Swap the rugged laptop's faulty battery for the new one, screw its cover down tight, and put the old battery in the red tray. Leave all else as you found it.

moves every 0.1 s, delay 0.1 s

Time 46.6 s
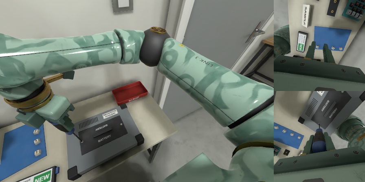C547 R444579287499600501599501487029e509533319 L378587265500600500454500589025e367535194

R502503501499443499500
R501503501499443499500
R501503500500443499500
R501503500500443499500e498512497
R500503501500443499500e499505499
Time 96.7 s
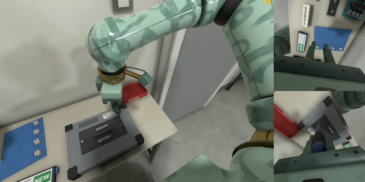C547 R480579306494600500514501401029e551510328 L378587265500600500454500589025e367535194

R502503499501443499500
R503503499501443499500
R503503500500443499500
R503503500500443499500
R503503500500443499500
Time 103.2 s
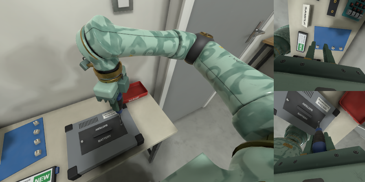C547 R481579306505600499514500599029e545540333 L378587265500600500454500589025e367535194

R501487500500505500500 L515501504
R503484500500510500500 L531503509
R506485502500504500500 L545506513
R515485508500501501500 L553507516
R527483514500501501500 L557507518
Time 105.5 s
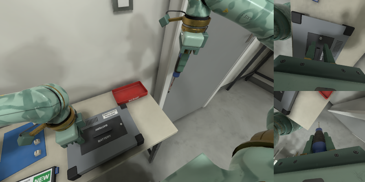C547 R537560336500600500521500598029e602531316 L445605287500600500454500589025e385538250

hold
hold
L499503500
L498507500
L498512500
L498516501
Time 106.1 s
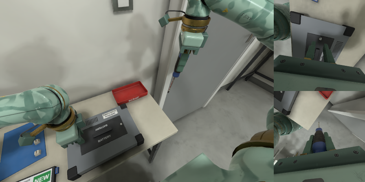C547 R537560336500600500521500598029e601531316 L445607288500600500454500589025e385539250

L499516500
L499513500
L499508500
L500505499
hold
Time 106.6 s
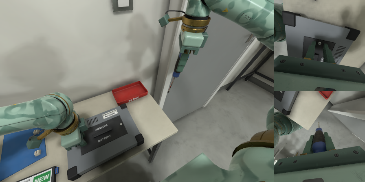C547 R537560336500600500521500598029e602531316 L444614288500600500454500589025e385544249

hold
hold
L500499500
hold
L500499500
L500499500
L500499500
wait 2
L500499500500500500476
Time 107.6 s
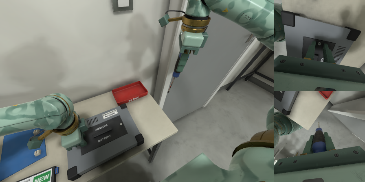C547 R537560336500600500521500598029e601531316 L444615288500600500454500589025e385545249

hold
L500500500
hold
L500500500500498500500
L500499500500495500500
L499499500500491500500
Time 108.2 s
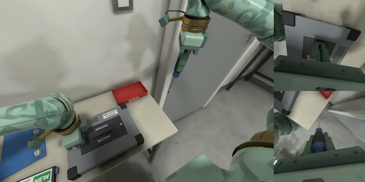C547 R537560336500600500521500598029e601531316 L444615288500600500453500588008e385544250

L499499500500487500500
L499499501500487500500
L500498501500490500500
L499496500500494500500
L498493499500497500500
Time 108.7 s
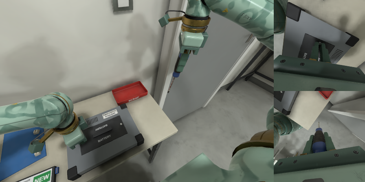C547 R537560336500600500521500598029e601531316 L444614288500600500436500577008e385543250

L491490497
L480487493
L465488489500502500500
L451491486500504500500
L443495484500505500500
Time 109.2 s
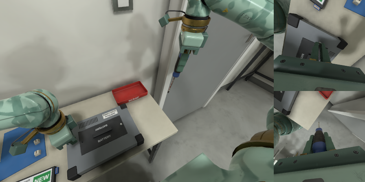C547 R537560336500600500521500598029e601531316 L434609286500600500435500576008e379539242

L440498483500505500500
L440500482500505501500
L440500482500506501500
L439499483500506501500
L439500483500505501500
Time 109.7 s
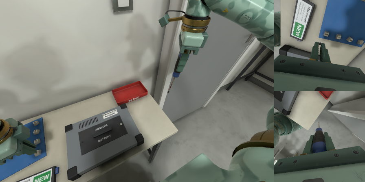C547 R537560336500600500521500598029e602531316 L402608276500600500443500582008e368540213

L440500483500505501500
L440500484500506501500
L442502484500505501500
L447506485501504501500
L458508489
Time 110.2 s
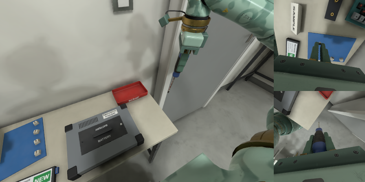C547 R537560336500600500521500598029e602531316 L369608266500600500452501588008e367541195

L472508493500501501500
R500500500 L485506497
L495502499
L499500500
hold
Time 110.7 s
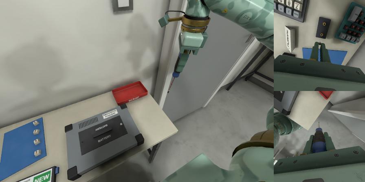C547 R536561336500600500521500598029e601531316 L355612262500600500454500589008e367543193

hold
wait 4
L499500499
L497500498
L494499498
L493499498
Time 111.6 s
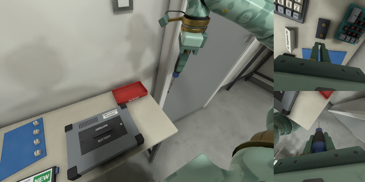C547 R536561336500600500521500598029e601531316 L354612262500600500454500589008e367543192

L494500498
L495500498
hold
hold
hold
L500503499
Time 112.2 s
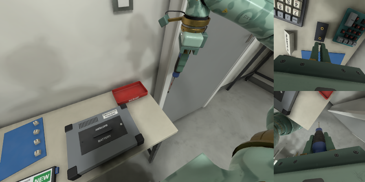C547 R536560336500600500521500598029e601531316 L351612261500600500454500589008e367543192

L500508499
L500513500
L500516500
L500514500
L500510499
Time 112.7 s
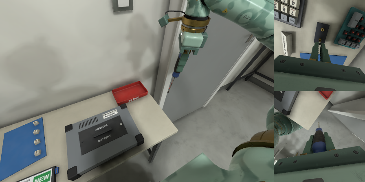C547 R536561336500600500521500598029e601531316 L351617261500600500454500589008e368544193

L500507500
L500506500
L500504500
L500502499
hold
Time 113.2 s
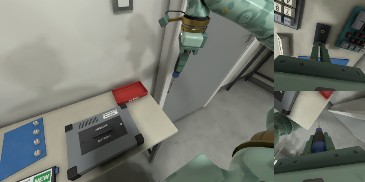C547 R536560336500600500521500598029e601531316 L351621261500600500454500589008e368546194

hold
L500501500500500500517
hold
hold
hold
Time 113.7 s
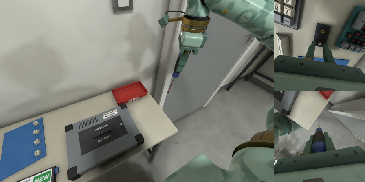C547 R536561336500600500521500598029e601531316 L351622261500600500454500589025e368546194

L501497499
L501493499
L504486501e500493498
L512478504e499490500
L526476507
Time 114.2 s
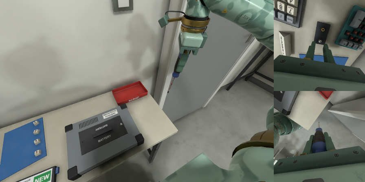C547 R536561336500600500521500598029e602531316 L353618261499600500454500589025e368545194

L541480513
L552486517
L559493519
L562497520
L563499521
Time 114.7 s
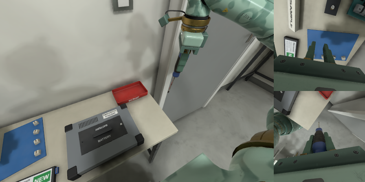C547 R536560336500600500521500598029e601530316 L378609270499600500454499589025e367542199

L564499521
L564498520499500499500e508497547
L563498520e512495550
L563499520
L563499520
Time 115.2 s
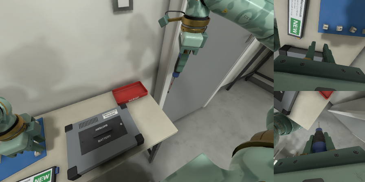C547 R536561336500600500521500598029e601531316 L413609283499600500454500589025e370541223

L563498521
L563498521
L563499521
L562499521
L562498521
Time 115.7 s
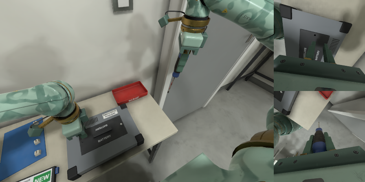C547 R536561336500600500521500598029e601531316 L448609295499600500454500589025e387540253

L561498520
L559499520
L549499517
L534499512
L518499507
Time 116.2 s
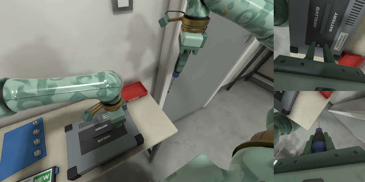C547 R536561336500600500521500598029e601531316 L478608305499600499454500589025e414539272

L507499503
hold
hold
hold
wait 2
L499499499
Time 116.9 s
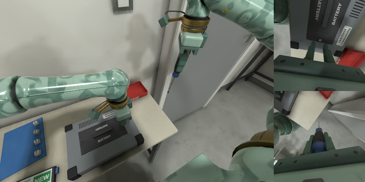C547 R536561336500600500521500598029e601531316 L481608307500600500454500589025e419539274

hold
hold
hold
L500503500
L500506500
L501509501
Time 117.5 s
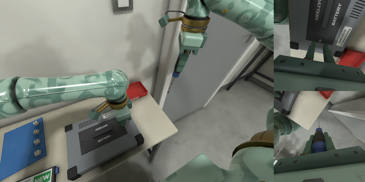C547 R536561336500600500521500598029e601531316 L481609307500600500454500589025e418540273

L501512501
L500512500
L500510500
L500506500
L500503499
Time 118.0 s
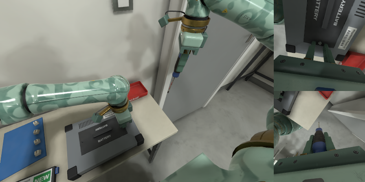C547 R536561336500600500521500598029e601531316 L481615307500600500454500589025e419544274

hold
hold
hold
L500499500500500500476
hold
hold
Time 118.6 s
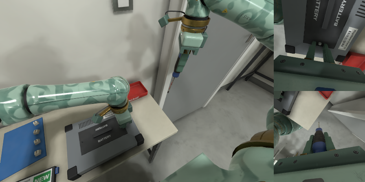C547 R536561336500600500521500598029e601531316 L481615307500600500454500589009e419544274

hold
L500500500500499500500
L500500500500496500500
L500499500500491500500
L499499500500487500500
L499499500500487500500
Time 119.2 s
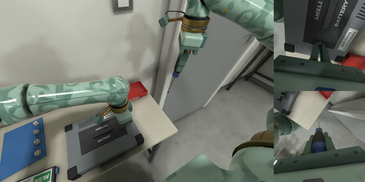C547 R536561336500600500521500598029e601531316 L481615307500600500448500585008e419544274

L499498500500490500500
L500496500500494500500
L499494499500497500500
L493490496
L482486493
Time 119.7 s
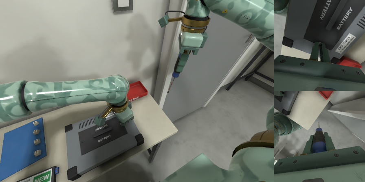C547 R536561336500600500521500598029e601531316 L481614307500600500435500576008e419541274

L468486488
L453490483500501500500
L444494480500503500500e450498470
L440497478499504501500e450502464
L439500477499504501500
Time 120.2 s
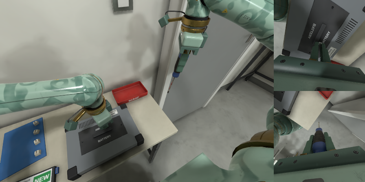C547 R536561336500600500521500598029e601531316 L461608300501600501436500577008e400537264

L439500478499503500500
L439500478500503500500
L439500478500504501500
L439500478499504501500
L439500478499504501500
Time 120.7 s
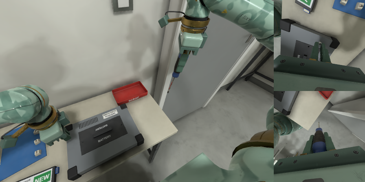C547 R536561336500600500521500598029e602531316 L427608288500600501441500581008e377539238

L439500478500504501500
L438500478500503500500
L438500479500503500500
L439500479500504501500
L440500478500504501500
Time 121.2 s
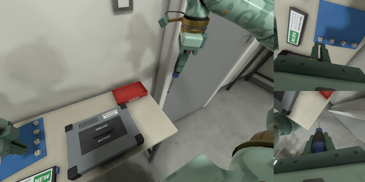C547 R536561336500600500521500598029e601531316 L394608276501600500447500585008e368541209

L439499479500503501500
L439500479500503501500
L440502479500503501500
L446506481500502501500
L454511484501502501500
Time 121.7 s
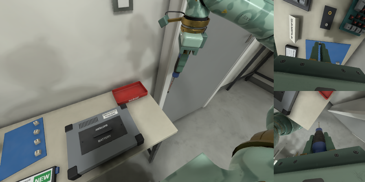C547 R536561336500600500521500598029e601531316 L360608263501600500453500588008e367542193

L467514489
L481513494
L491509498
hold
hold
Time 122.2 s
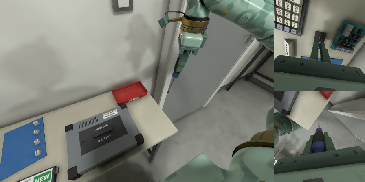C547 R536561336500600500521500598029e601531316 L344615257500600500454500589008e368544191

hold
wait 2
L502500500
hold
hold
L500499500
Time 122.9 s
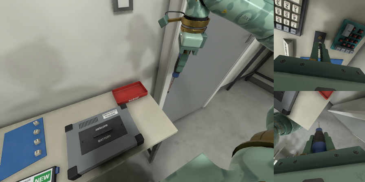C547 R536561336500600500521500598029e601531316 L345615258500600500454500589008e368544191

hold
L500500500
L499502499
L498505498
L498508498
L498510498
L498509498
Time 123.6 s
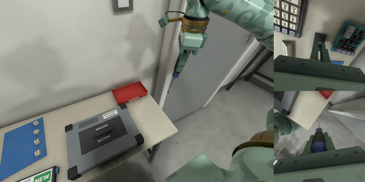C547 R536561336500600500521500598029e601531316 L344618257500600500454500589008e368544191

L500507499
L501505500
L500504500
L500503500
L500502499e499497502
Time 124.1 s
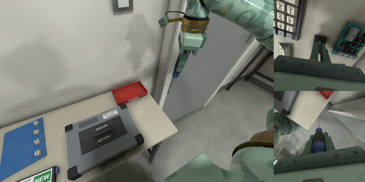C547 R536561336500600500521500598029e601531316 L344621257500600500454500589008e368545192

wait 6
L500499499
hold
hold
hold
L500500500
L500501500
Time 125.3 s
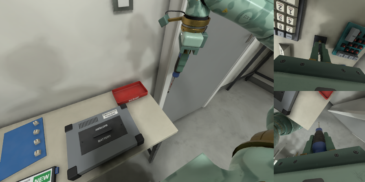C547 R536560336500600500521500598029e601531316 L344621256500600500454500589008e368544192

hold
L500501499
hold
hold
L500500499500500500516
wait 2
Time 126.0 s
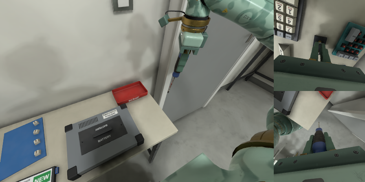C547 R536560336500600500521500598029e601531316 L344622256500600500455500589016e368544192

L500500500
L500498500
L500494500
L505486500
L512478501
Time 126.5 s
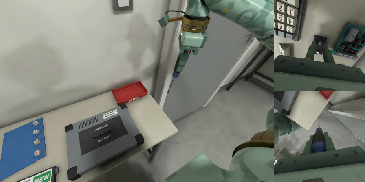C547 R536560336500600500521500598029e602531316 L344620256500600500454500589024e368544192

L524474504
L540475506499500500500
L553479508
L560484509
L564487510
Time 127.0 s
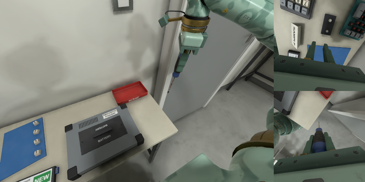C547 R536560336500600500521500598029e601531316 L364608260499600500454499589024e368541189

L565488511
L563489510e498493524
L560489509
L551491507499500499500
L536494505
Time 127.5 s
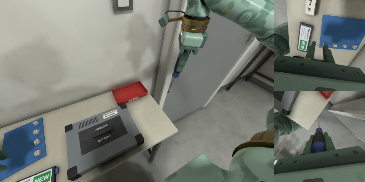C547 R536560336500600500521500598029e601531316 L397601266499600501454499589024e367538200

L521496503
hold
hold
hold
B500498500
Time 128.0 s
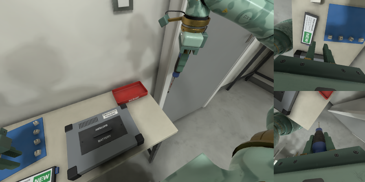C547 R536560336500600500521500598029e601531316 L404600268499600500454500589024e367537207

B500491500
B500480500
B500470500
B499462500
B499455500
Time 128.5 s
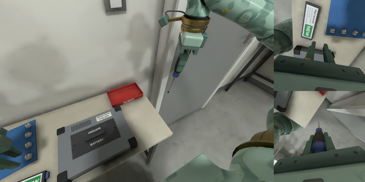C547 R536560336500600500521500598029e600531315 L404600268500600500454500589024e365537206

B500450501
B500447501
B499446500
B499447500
B499451500
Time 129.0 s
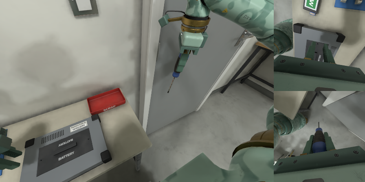C547 R536561336500600500521500598029e599531314 L404600267500600500454500589024e364537205

B499456500
B500462500
L500500499 B500470500
B500479500
B500489500
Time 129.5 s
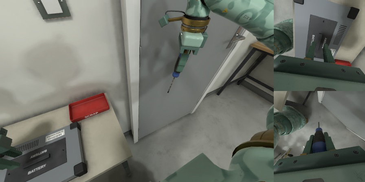C547 R536561336500600500521500598029e600531315 L404600267499600500454500589024e366537206

hold
hold
hold
hold
L501500500
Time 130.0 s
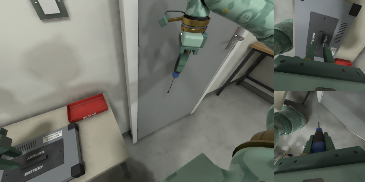C547 R536560336500600500521500598029e601531316 L404600268500600500454500589024e367537207

L499506499
L498512499
L498520499
L498526500
L499525500
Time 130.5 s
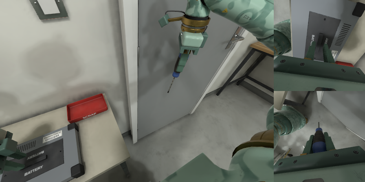C547 R536560336500600500521500598029e601531316 L404607267500600500454500589024e367540207

L500519500
L500512499
L500506499
L500502500
hold
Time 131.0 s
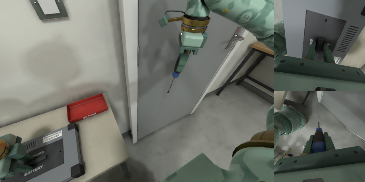C547 R536560336500600500521500598029e601531316 L403615267500600500454500589024e368544207

hold
L500499499500500500476
hold
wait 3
L500498500
L500495500
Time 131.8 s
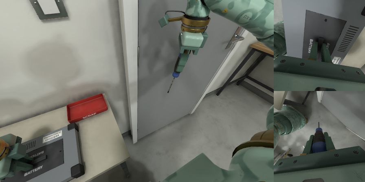C547 R536560336500600500521500598029e601531316 L403615267500600500454500589013e368544207

L500492499
L500490499
L500491499
L500494499
hold
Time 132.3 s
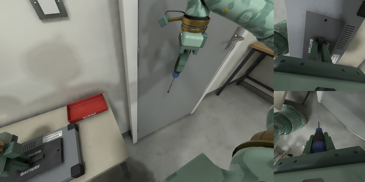C547 R536560336500600500521500598029e601531316 L403611267500600500454500589013e367543207

L500498500
hold
hold
L497497504
L492494510
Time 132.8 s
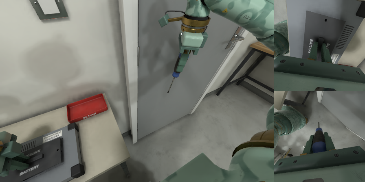C547 R536560336500600500521500598029e601531316 L403610267500600500454500589013e367542207

L484492520
L476492529
L471494536
L469497539
L469499539
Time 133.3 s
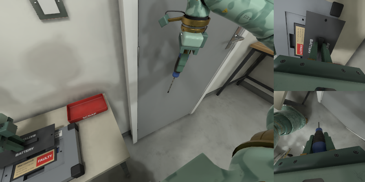C547 R536560336500600500521500598029e601531316 L391607282500600499455501589013e368541214

L469501538
L472506534502500501500
L477512528e508506522
L485520518
L491525510
